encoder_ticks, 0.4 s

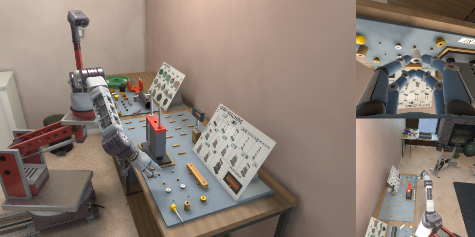R joints 63 66 50 41 75 157, 758 -582 107, 52 37 -77, -58 82 0, 20, tips 18 -16 147, 18 20 146, -18 6 146, -18 -5 146. Torso joints 418. Base. Camera 830 -1467 798, 2 90 -44, 100 0 4
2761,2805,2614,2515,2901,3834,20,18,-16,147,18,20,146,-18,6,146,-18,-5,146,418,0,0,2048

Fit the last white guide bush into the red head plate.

2741,2721,2615,2482,2999,3842,5,18,-8,144,18,10,143,-18,-3,141,-18,5,142,418,0,0,2048
